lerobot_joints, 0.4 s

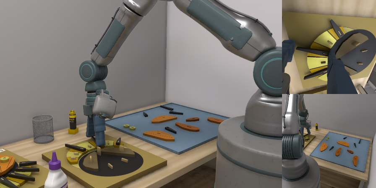R joints -41 48 96 11 44 -56, 421 387 45, -19 1 -98, -98 1 19, 88. Torso joints 281. Base. Camera -566 756 472, 86 -46 -24, -47 -88 0
{"j1.pos": -41.3, "j2.pos": 47.6, "j3.pos": 96.3, "j4.pos": 10.7, "j5.pos": 44.2, "j6.pos": -56.4, "grip.pos": 97, "t1.pos": 281.0, "forward.pos": 0.0, "left.pos": 0.0, "turn_left.pos": 0.0}

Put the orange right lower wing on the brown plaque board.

{"j1.pos": -41.3, "j2.pos": 46.7, "j3.pos": 96.7, "j4.pos": 10.7, "j5.pos": 44.7, "j6.pos": -55.9, "grip.pos": 97, "t1.pos": 281.0, "forward.pos": 0.0, "left.pos": -0.1, "turn_left.pos": 0.0}
